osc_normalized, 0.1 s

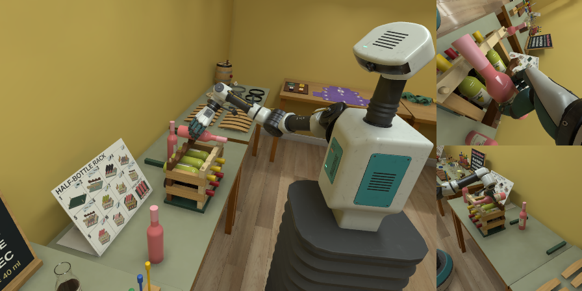R 513 -547 271, 44 -10 -89, 22 98 0, 51, tips 16 13 125, 21 79 125, 4 80 126, -12 78 121, -28 75 109. Base. Camera 372 686 902, 3 -88 -48, -99 -7 7

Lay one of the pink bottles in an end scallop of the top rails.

[-0.001, 0.004, -0.012, 0.000, 0.000, 0.000, 0.25, 0.000, 0.000, 0.000, 0.000, 0.000, 0.000, 0.000, 0.000, 0.000, 0.000, 0.000, 0.000, 0.000, 0.000, 0.000, 0.000, 0.000, 0.000]
